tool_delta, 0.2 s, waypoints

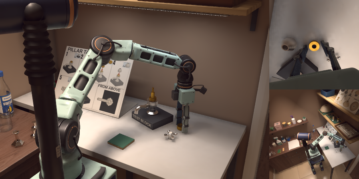R 211 666 1167, 0 100 0, 23 0 -97, 59. Base. Camera 689, 0 39 92, 100 0 0

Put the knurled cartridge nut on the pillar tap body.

R500500500500500500460 B500500500
